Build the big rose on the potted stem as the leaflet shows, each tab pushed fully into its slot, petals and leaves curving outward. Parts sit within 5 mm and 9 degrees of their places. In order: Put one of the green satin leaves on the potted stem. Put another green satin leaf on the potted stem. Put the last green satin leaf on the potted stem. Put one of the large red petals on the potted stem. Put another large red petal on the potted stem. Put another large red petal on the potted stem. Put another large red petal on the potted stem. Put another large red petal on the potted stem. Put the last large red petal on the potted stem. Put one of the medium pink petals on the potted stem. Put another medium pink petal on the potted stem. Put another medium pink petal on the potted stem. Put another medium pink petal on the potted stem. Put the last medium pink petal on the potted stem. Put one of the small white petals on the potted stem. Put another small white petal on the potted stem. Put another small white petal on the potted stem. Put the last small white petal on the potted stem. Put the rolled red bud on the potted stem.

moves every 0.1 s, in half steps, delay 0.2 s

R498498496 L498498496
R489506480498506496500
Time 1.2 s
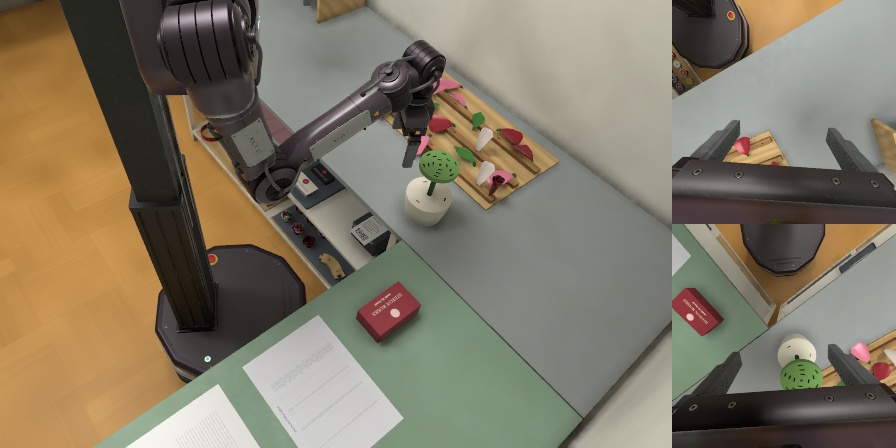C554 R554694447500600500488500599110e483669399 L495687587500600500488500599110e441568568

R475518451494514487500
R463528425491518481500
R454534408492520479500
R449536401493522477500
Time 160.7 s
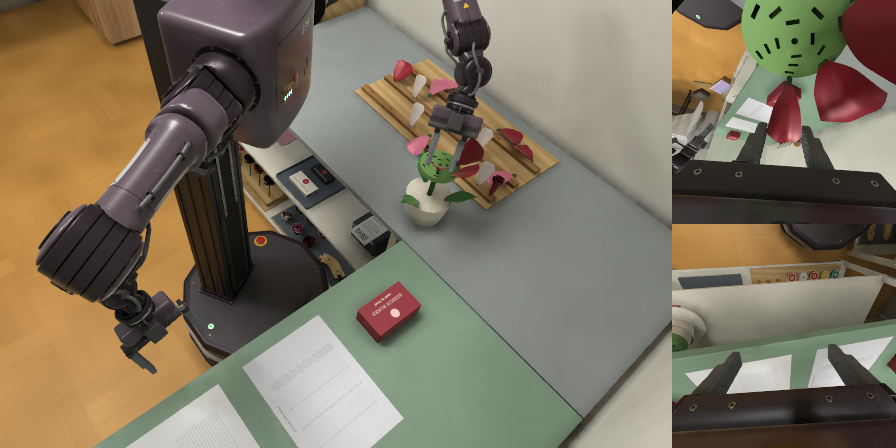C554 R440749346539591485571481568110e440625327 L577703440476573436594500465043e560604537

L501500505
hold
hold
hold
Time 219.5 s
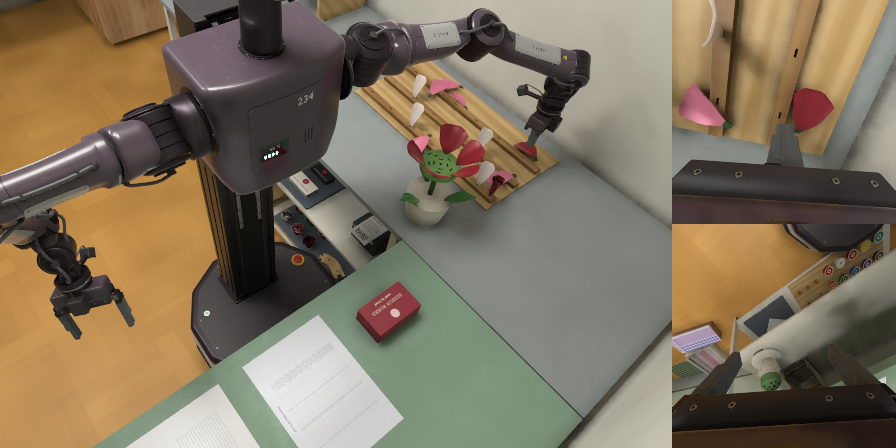C554 R394766363525591466596481520110e383642346 L666749511504600501572497569000e593655501

L515484451508558482540
L515484451507560481540
L514486453507560481528
L514486453507558481500
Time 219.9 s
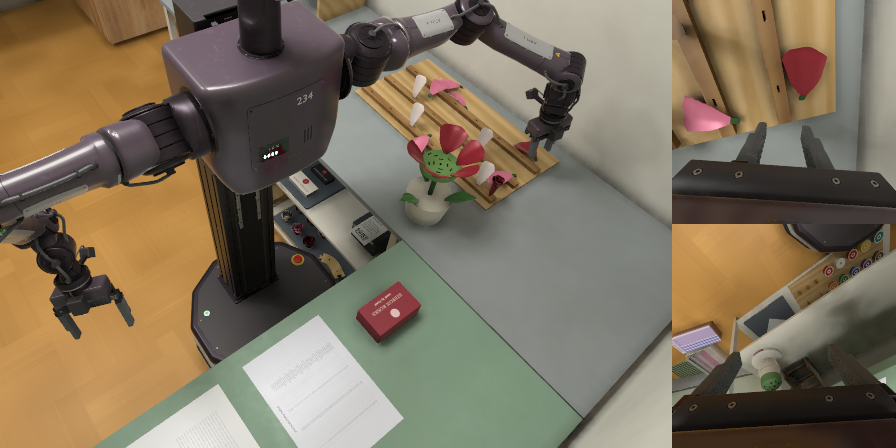C554 R394766363525591466596481520110e383642346 L670746500519598502593482531051e588651510

L513484450507558481500
L513484450508558482500
L513484450508558482500e494500510
L513486450507558481500e495502509
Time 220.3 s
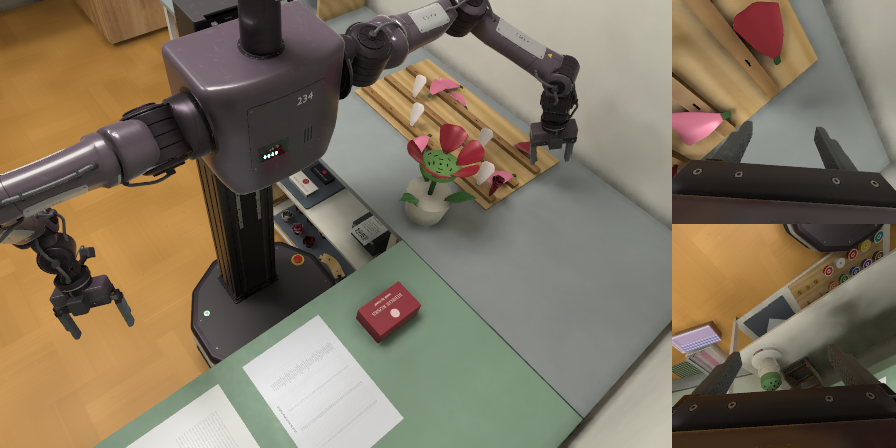C554 R394766363525591466596481520110e383642346 L673743489532595495593467486079e585649514

R499500502 L512486451506556482500e498502503
L509488461505546484500
L505490471504534489500
L502494485503518495500
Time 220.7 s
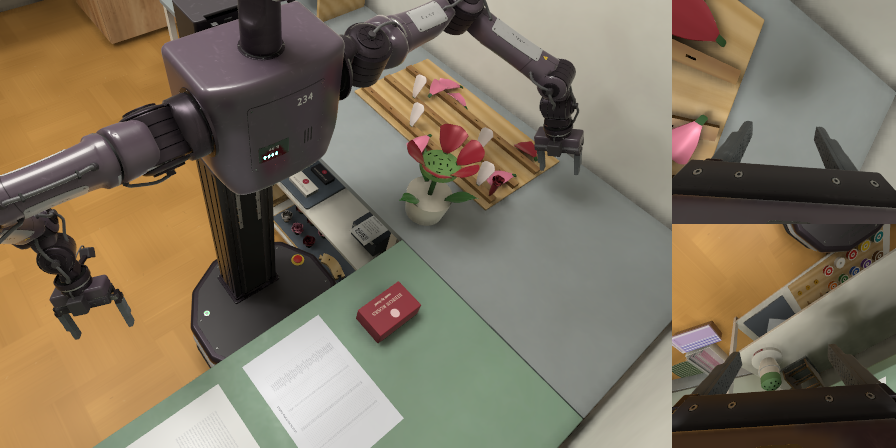C554 R394766363525591466596481520110e383642346 L676740478541590484573458446079e584649515

hold
hold
hold
hold
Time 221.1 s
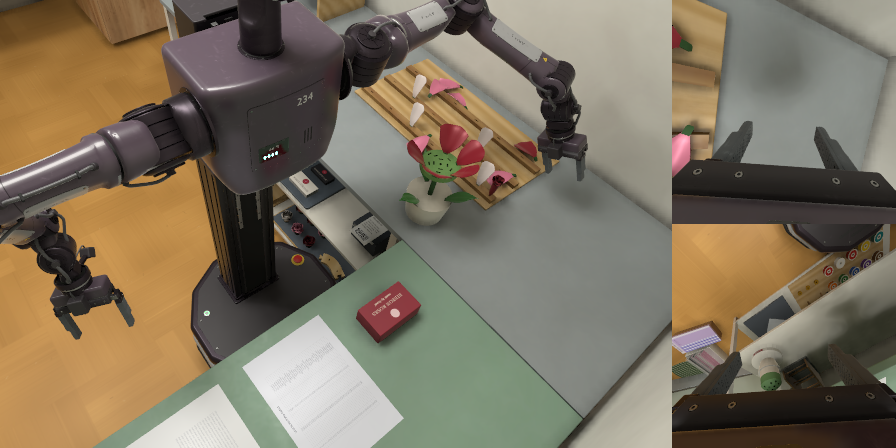C554 R394766363525591466596481520110e383642346 L677739473542588479561456434079e584649515

hold
hold
L498498503
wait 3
B500500504
B500500516
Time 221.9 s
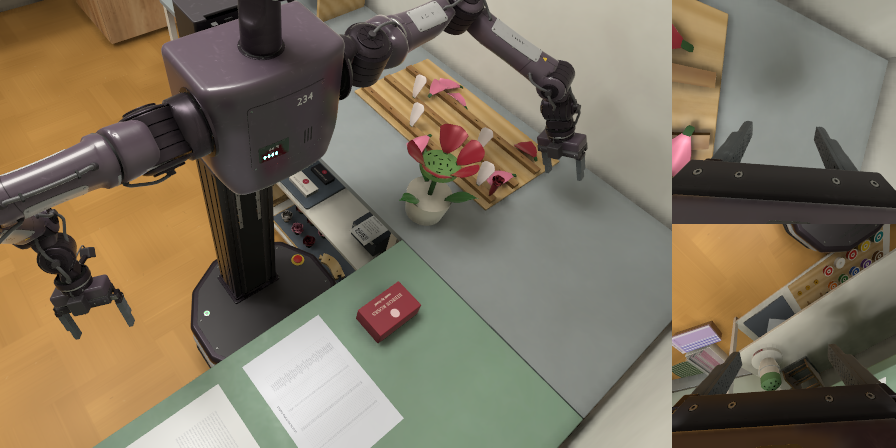C554 R394766363525591466596481520110e383642346 L677739474542588479561456434079e584649515

B500500532
B500500547
B500500558
B500500564
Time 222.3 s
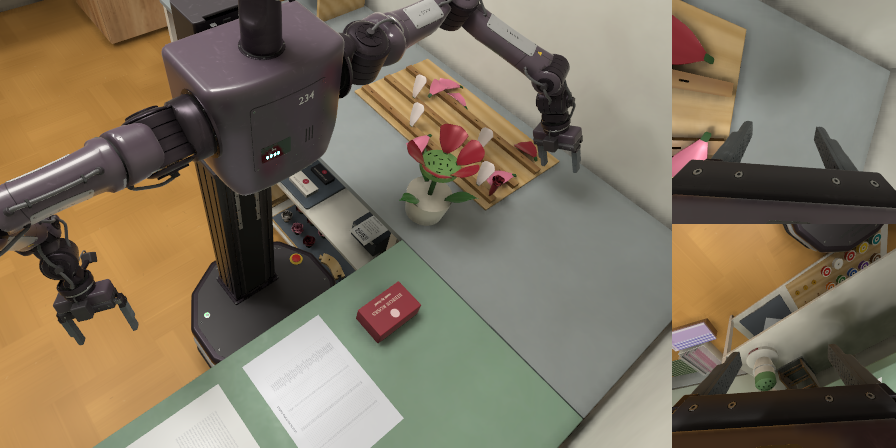C554 R398766359527591468595481525110e388642342 L675739484543588482564456437079e580649521

L498498499 B500500566
B500500563
B500500555
B500500542
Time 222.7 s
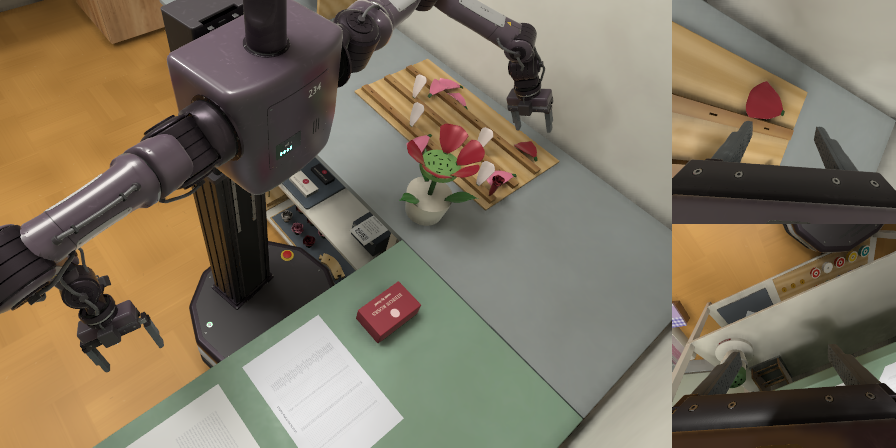C554 R413766348532591473589481540110e410642328 L666739517546588489574456449079e564649540

B500500527
B500500512
hold
hold
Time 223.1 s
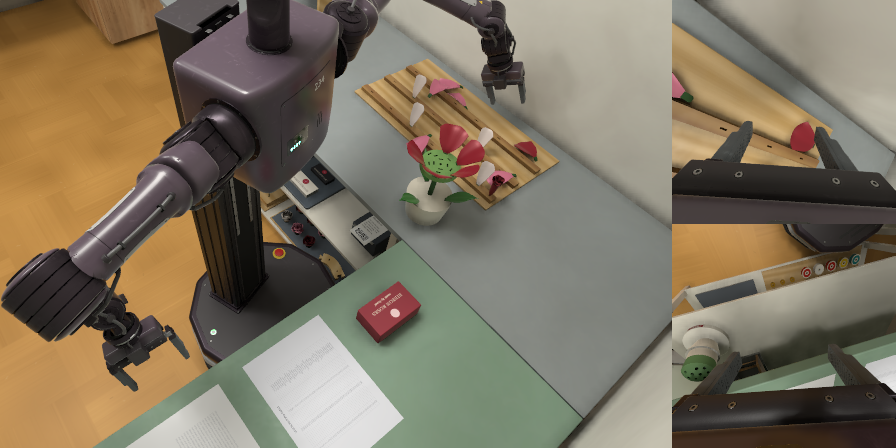C554 R430766340536591478582481554110e426642321 L652739548547588496581455461079e550649552

hold
hold
L505474491505516491500
L513448482510534483500
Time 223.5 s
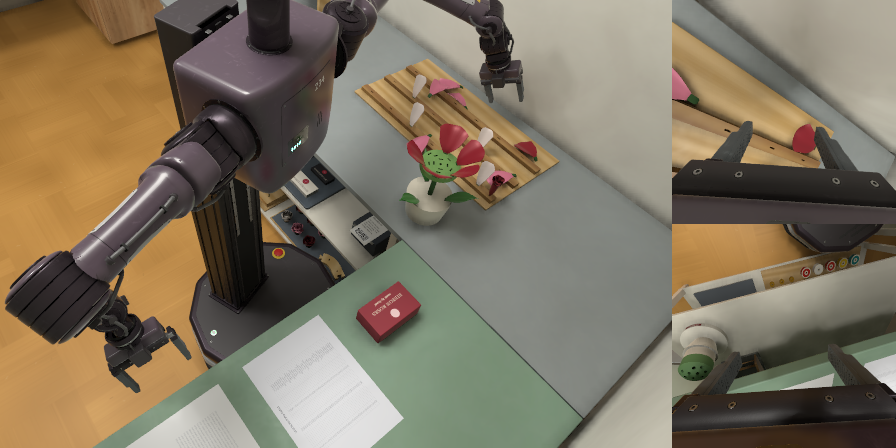C554 R430766340536591478582481554110e427642321 L652739548547588496581456462079e550649552

L516444477513546478500
L519452472515554474500
L522464471519556472500
L522474471522554471500
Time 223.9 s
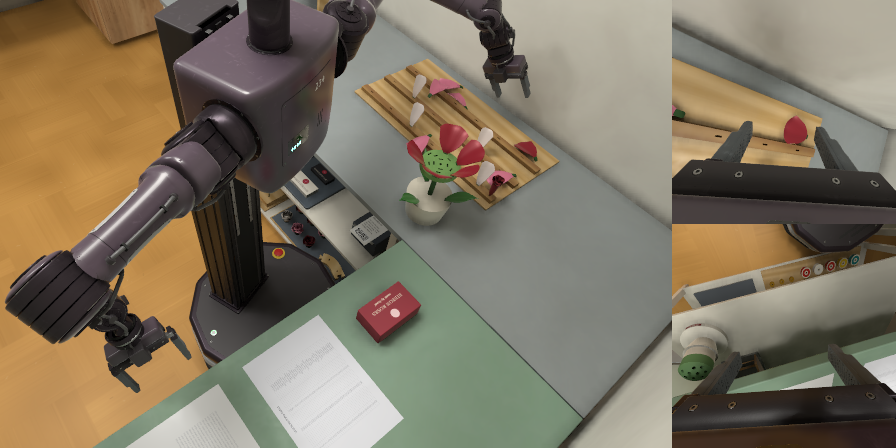C554 R430766340536591478582481554110e427642321 L655731545555583491565451442079e545647554

L520486470522554471500
L520494470522554471500
L520506470524554470500
L520520470524554470500
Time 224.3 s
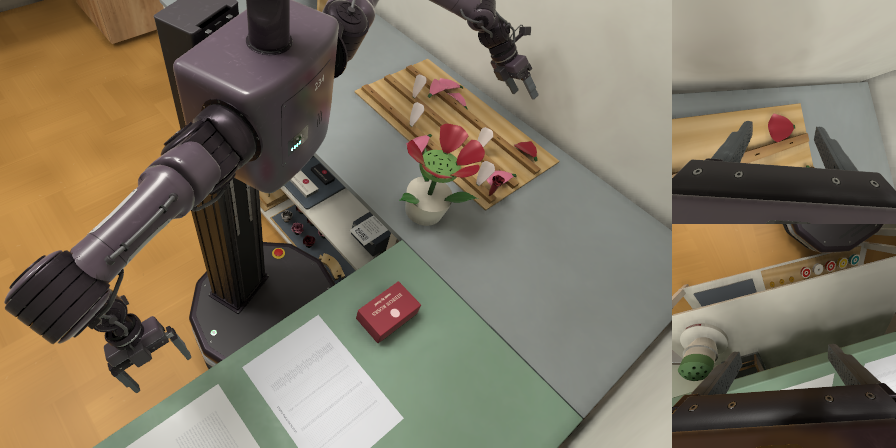C554 R430766340536591478582481554110e427642321 L660725538565572477523452415079e544646555

L523536469523552469500
L524556467523550469500
L525578468521542473500
L525592473517532480500
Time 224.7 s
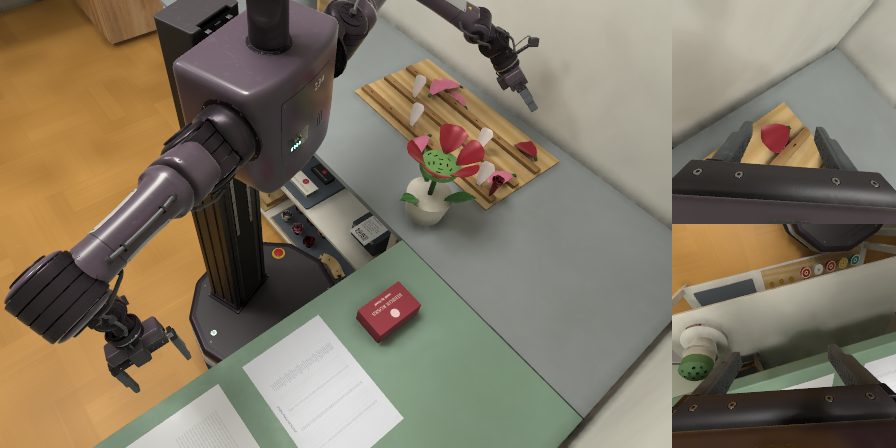C554 R430766340536591478582481554110e427642321 L665730531568562461475469408079e550649552

L518582478510520487500
L509562484504508493500
L503532495501502498500
hold
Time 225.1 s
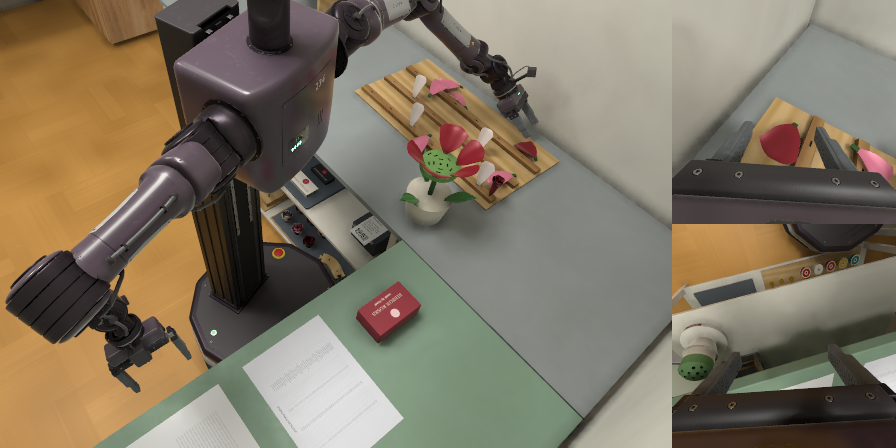C554 R430766340536591478582481554110e427642321 L670748525565557451448486415079e564661541

L497496501
hold
L501500498
L507510495501500498500
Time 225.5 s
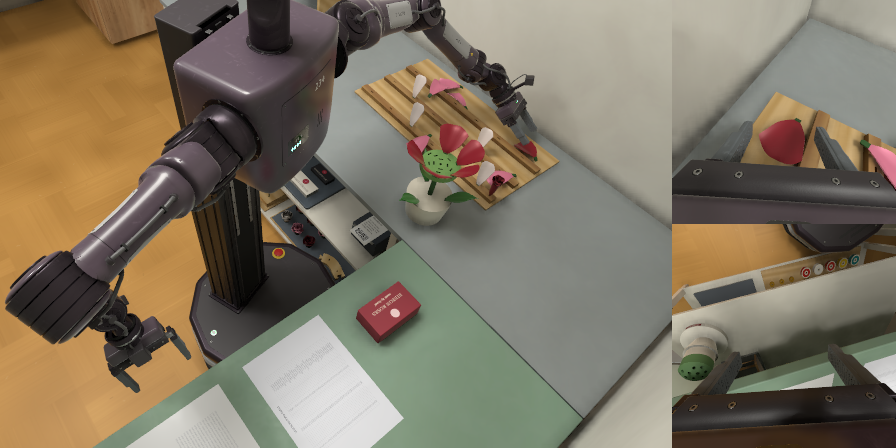C554 R430766340536591478582481554110e427642321 L671753524565557450447487416079e566665538

L513522489
L513524489
L510522492
L506516494
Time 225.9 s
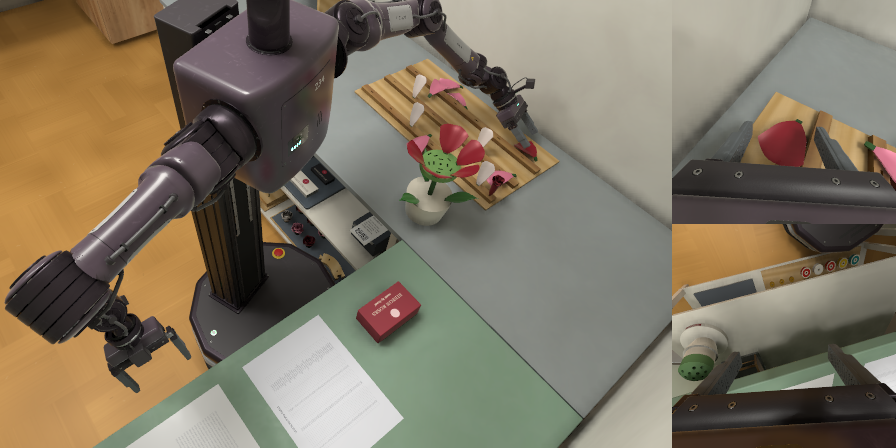C554 R430766340536591478582481554110e427642321 L673755523565557450447488416079e568669535

L502512497
L501506498
hold
hold
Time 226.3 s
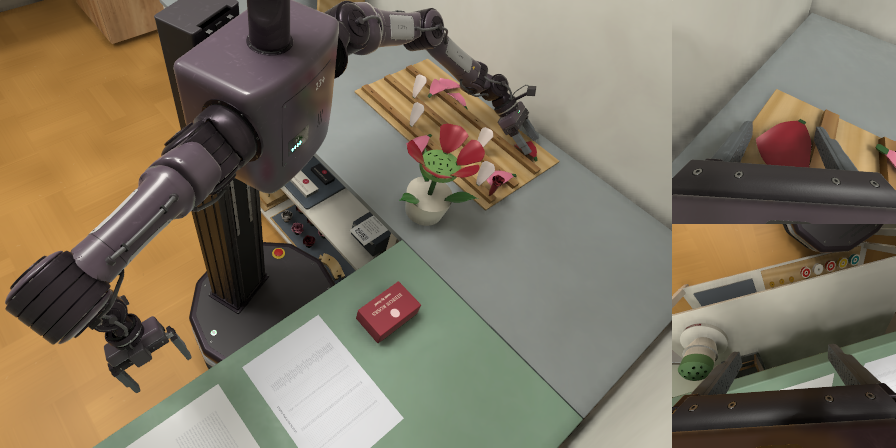C554 R430766340536591478582481554110e427642321 L674760521565557450447487416079e570675531

L497498501498500499461
hold
hold
hold
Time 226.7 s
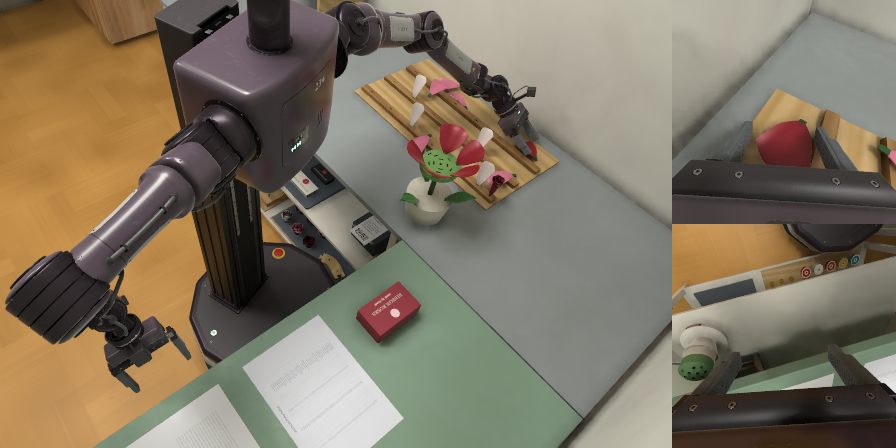C554 R430766340536591478582481554110e427642321 L675760521566557450447487416079e570676530

hold
hold
hold
hold
L498494499
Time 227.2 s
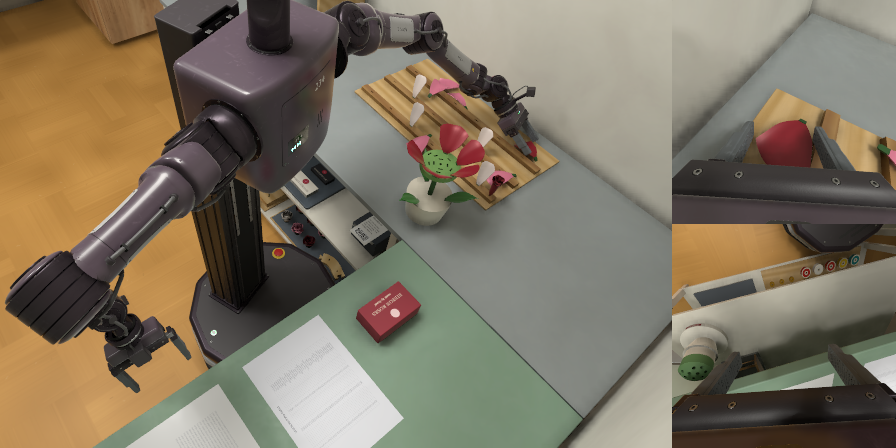C554 R430766340536591478582481554110e427642321 L675760521566556450447487416071e570676530

L498484499
L497472501
L497464501
L497462501
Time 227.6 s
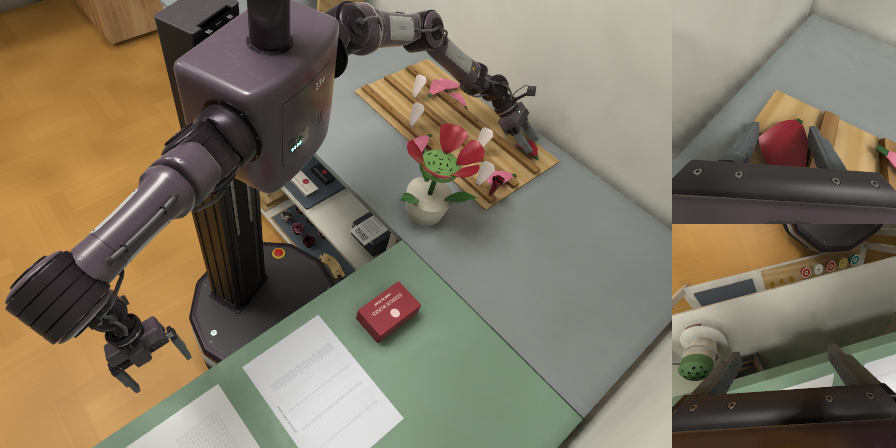C554 R430766340536591478582481554110e427642321 L675759521566556450447487416060e569674531

L497474498e502474508
hold
hold
hold
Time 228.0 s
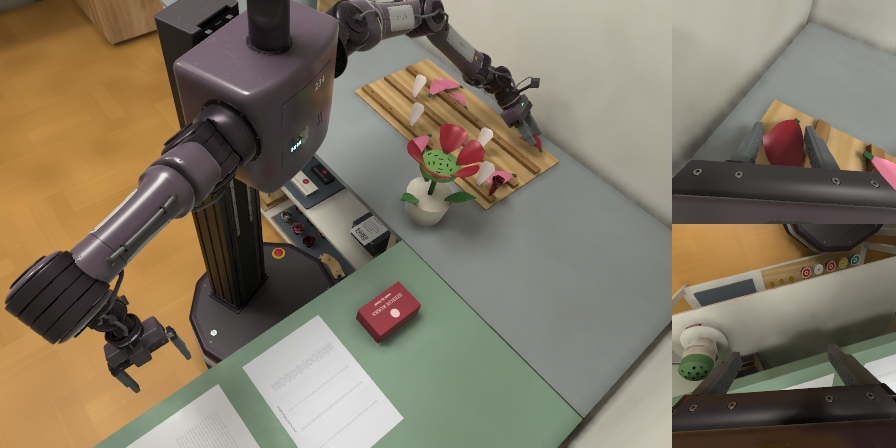C554 R430766340536591478582481554110e427642321 L674752521566556450447487416051e569667535

L499496502
R497494501e500492500 L497490501e500494500
R498484499e500482500 L498482499e500484500
R498474499e500472500 L498472499501500498495e501476498
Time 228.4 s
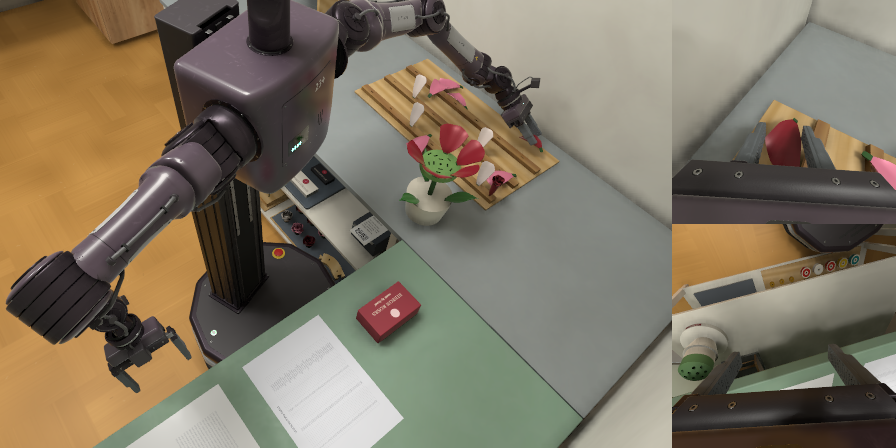C554 R430766340536591478582481554110e427642321 L675752521566556450447487416045e569667535

R497466501e500464500 L498462499e501466498
R497456501e503458499 L498452499e499456502
R500450500e506454497 L497448501e497452505
R500450500e505452499 L497448501e498450503
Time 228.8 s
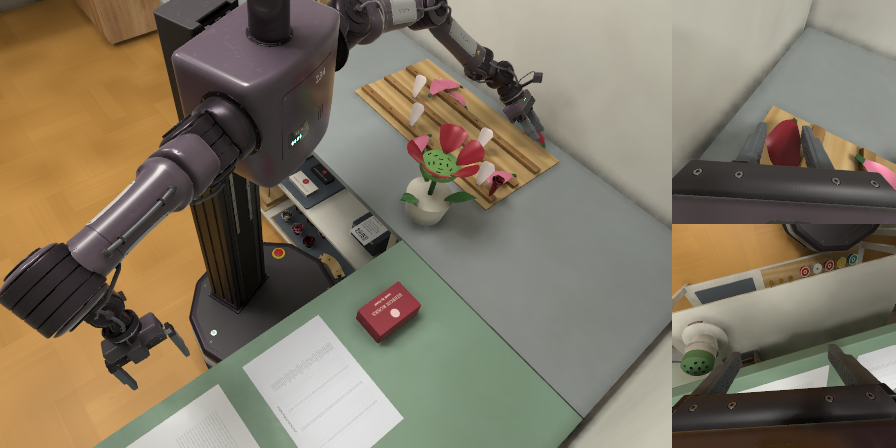C554 R430760340536591478582481554110e427636321 L675746521566556450447488416043e569661535

R498458499e500458500 L498456499e501458498
R498460499e500458500 L498456499e501460498
R498458499e500458500 L496456500e501458498
R497458501e500456500 L497454501e501458498
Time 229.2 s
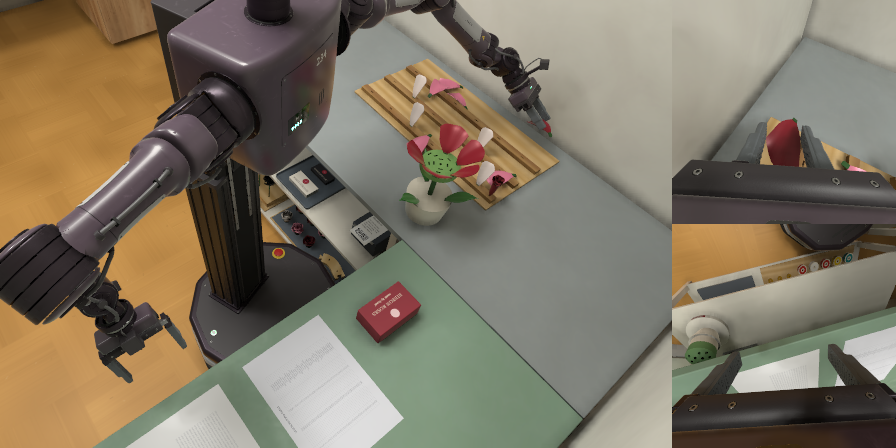C554 R430750340536591478582481554110e428626320 L675735521566556450447488416043e569650536

R497458501e499456502 L497456501e501460498
R497458501e500458500 L497458501e501460498
R498458499e503458499 L498456499e501460498
R498456499e503456499 L498454499e500456500
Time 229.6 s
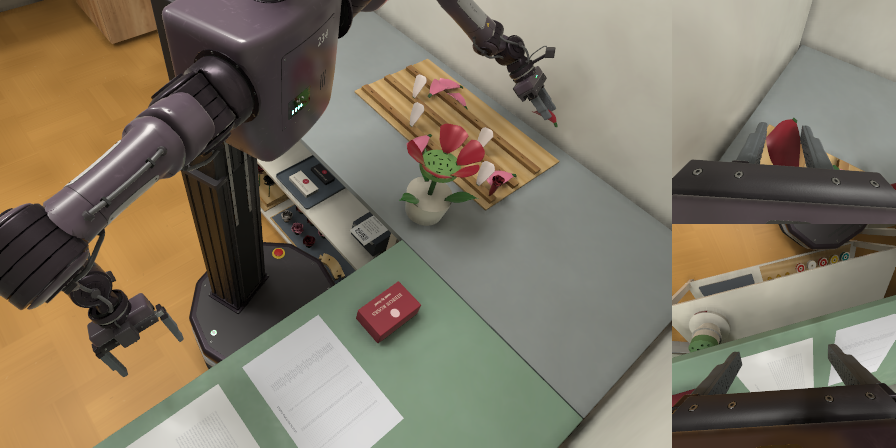C554 R430740340536591478582481554110e427616320 L675726521566556450447488416043e569641536

R498460499e500458500 L498458499e501460498
R498462499e500460500 L497458501e501462498
R498460499e500458500 L497456501e501460498
R497458501e500458500 L497456501e501458498
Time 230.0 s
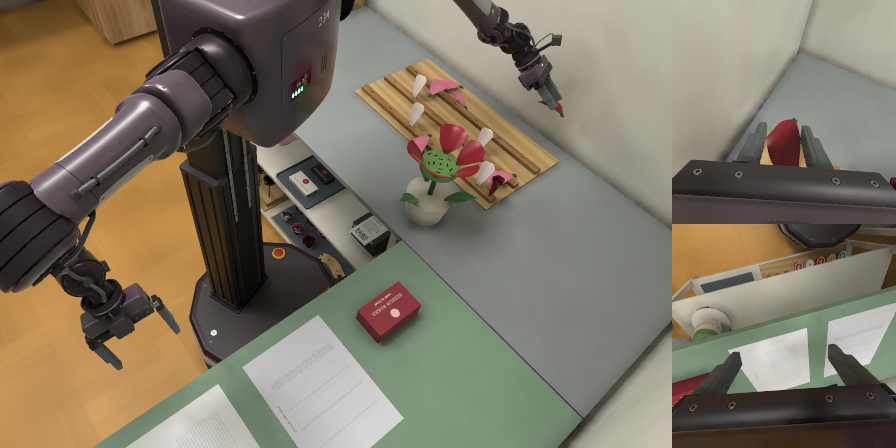C554 R430731340536591478582481554110e428607320 L675717521566556450447488416043e569631536

R497460501e500458500 L498458499e501462498
R497462501e500460500 L498460499e501462498
R498466499e497464501 L497464501e502466497
R498476499e494470503 L497472501e505474491
